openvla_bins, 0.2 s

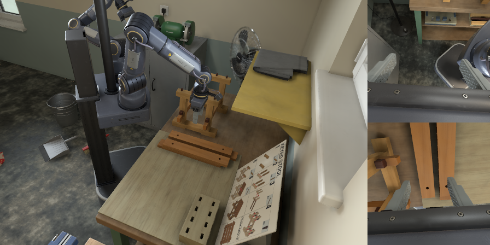R 67 -27 1195, -6 78 63, -38 56 -73, 63. L -322 -626 1642, 51 80 30, -43 55 -72, 110. Base. Camera 928, 5 -78 -62

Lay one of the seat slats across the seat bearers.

127 160 120 128 128 128 145 128 128 128 128 128 128 254 128 128 128
